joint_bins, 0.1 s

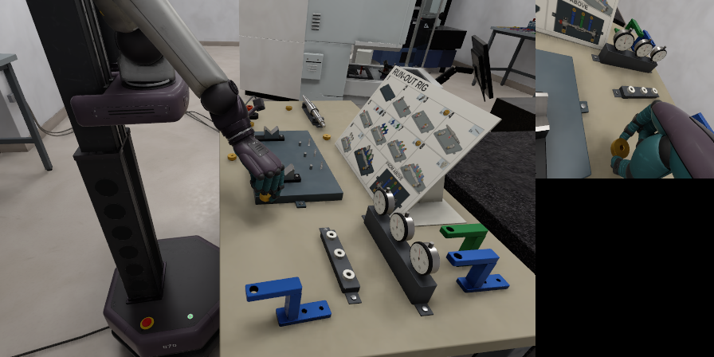R joints 95 50 44 126 36 -29 -66, 311 -352 920, 0 -1 -100, 70 -72 1, 11, tips 15 28 124, 16 64 126, 6 44 65, -10 41 58, -21 38 54. Torso joints 771. Base. Camera 197 -904 1331, 17 82 -55, 98 -18 4

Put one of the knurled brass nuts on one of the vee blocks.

117 123 133 136 144 111 141 0 128 128 128 128 128 128 128 128 128 128 128 128 128 128 128 128 128 128 128
